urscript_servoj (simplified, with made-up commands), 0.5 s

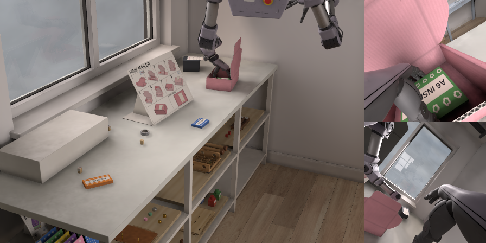R joints 20 24 116 92 -86 -42, 478 -141 1216, 10 57 -82, 14 81 57, 96, tips 15 -12 123, 26 106 124, 5 107 126, -16 107 121, -40 102 103. L joints 8 9 71 47 -87 -97, 375 241 800, -7 -2 -100, 1 100 -2, 96, tips 16 9 123, 26 -109 122, 5 -109 123, -16 -108 121, -39 -101 104. Torso joints 706. Base. Camera -2427 -318 1793, 88 25 -41, 28 -96 1
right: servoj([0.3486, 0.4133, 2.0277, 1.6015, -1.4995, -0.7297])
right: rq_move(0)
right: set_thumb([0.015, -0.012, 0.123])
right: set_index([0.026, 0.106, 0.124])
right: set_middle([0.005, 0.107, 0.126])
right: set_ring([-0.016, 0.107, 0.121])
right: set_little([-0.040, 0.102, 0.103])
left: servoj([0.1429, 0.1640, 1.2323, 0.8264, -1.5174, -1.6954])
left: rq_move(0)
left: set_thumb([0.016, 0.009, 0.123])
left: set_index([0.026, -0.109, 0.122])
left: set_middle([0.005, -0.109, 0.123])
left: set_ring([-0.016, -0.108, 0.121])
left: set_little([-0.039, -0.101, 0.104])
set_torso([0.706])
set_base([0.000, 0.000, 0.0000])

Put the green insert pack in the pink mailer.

right: rq_move(1)
right: set_index([0.025, 0.106, 0.125])
right: set_ring([-0.016, 0.106, 0.121])
right: set_little([-0.040, 0.102, 0.104])
left: servoj([0.1399, 0.1896, 1.2410, 0.9018, -1.5337, -1.7036])
left: set_thumb([0.016, 0.013, 0.123])
left: set_index([0.026, -0.113, 0.119])
left: set_middle([0.005, -0.114, 0.120])
left: set_ring([-0.016, -0.111, 0.119])
left: set_little([-0.041, -0.104, 0.101])
